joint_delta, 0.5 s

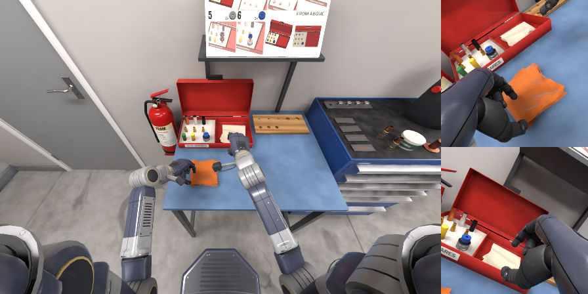R joints -35 3 12 100 -24 -33 35, 550 -38 1024, 56 21 -80, 82 0 57, 23, tips 15 21 124, 15 73 125, 6 43 74, -10 40 66, -21 39 60. L joints 12 -2 -7 103 29 -68 -21, 443 126 931, -1 -29 -96, -95 29 -8, 23, tips 15 -21 124, 15 -74 126, 6 -44 75, -10 -40 66, -21 -39 60. Torso joints 717. Base. Head 0 52. Camera 108 0 1571, 62 0 -79, 0 -100 0

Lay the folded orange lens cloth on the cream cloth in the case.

R562499425494726317343499t501500500m500500500r500500500l499500499 L500500500500500500500499t500500500i499500500m500500500r500500500l501500499 B500500500
